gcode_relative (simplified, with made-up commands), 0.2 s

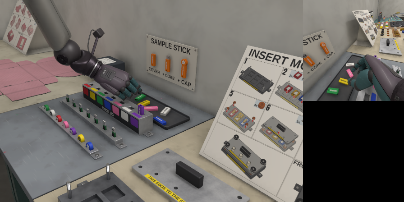R 661 -20 78, 70 10 -71, 17 -99 2, 13, tips 15 27 125, 15 66 126, 6 44 74, -10 40 66, -21 39 59. Base. Camera 145 -735 447, 58 70 -42, 78 -63 1

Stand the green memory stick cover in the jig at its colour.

G91 G1 X23.6 Y23.4 Z-14.2 A-0.8 B5.9 C3.5 S13.4
